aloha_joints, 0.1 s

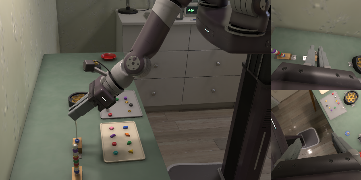R joints -13 -5 18 140 55 30 66, 280 -45 291, 6 43 -90, 98 -21 -4, 94. L joints 31 44 49 55 119 26 38, 608 423 127, 76 2 -65, 2 -100 0, 12. Torso joints 828. Base. Camera 504 1166 582, -8 -89 -46, -100 7 3
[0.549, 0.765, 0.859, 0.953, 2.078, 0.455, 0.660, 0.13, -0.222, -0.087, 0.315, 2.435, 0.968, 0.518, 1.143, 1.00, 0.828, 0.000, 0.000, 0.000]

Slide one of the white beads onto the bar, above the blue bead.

[0.549, 0.781, 0.861, 0.938, 2.086, 0.456, 0.651, 0.00, -0.222, -0.087, 0.315, 2.435, 0.968, 0.518, 1.143, 1.00, 0.828, 0.000, 0.000, 0.000]
